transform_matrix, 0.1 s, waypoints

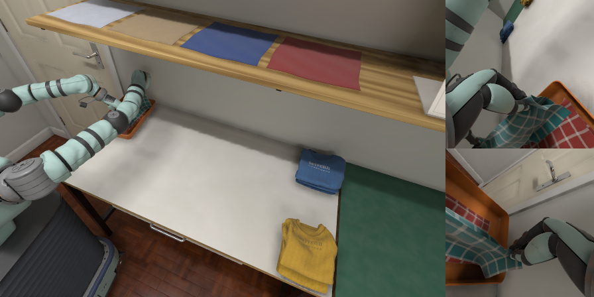R 783 -216 913, 31 -4 -95, 51 85 13, 0, tips 12 33 105, 18 41 105, 4 39 105. L 597 -207 912, 14 -9 -99, -6 99 -10, 0, tips 12 -33 105, 18 -42 105, 3 -39 106. Base. Camera -149 -835 1641, 67 11 -74, 21 -98 5
right matrix: -0.803 0.509 0.309 0.783 0.524 0.851 -0.039 -0.216 -0.283 0.130 -0.950 0.913; gripper: 0.000; thumb: 0.012 0.033 0.105; index: 0.018 0.041 0.105; middle: 0.004 0.039 0.105
left matrix: -0.988 -0.059 0.143 0.597 -0.072 0.993 -0.092 -0.207 -0.136 -0.101 -0.985 0.912; gripper: 0.000; thumb: 0.012 -0.033 0.105; index: 0.018 -0.042 0.105; middle: 0.003 -0.039 0.106
base: 0.000 0.000 0.000

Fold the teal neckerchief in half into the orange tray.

right matrix: -0.811 0.502 0.300 0.781 0.516 0.856 -0.037 -0.206 -0.276 0.125 -0.953 0.908; thumb: 0.019 0.073 0.079; index: 0.014 0.014 0.088; middle: 0.005 0.025 0.096
left matrix: -0.988 -0.059 0.142 0.595 -0.073 0.993 -0.093 -0.197 -0.136 -0.102 -0.985 0.907; thumb: 0.019 -0.075 0.078; index: 0.015 -0.015 0.089; middle: 0.005 -0.024 0.096
base: 0.000 0.001 0.000
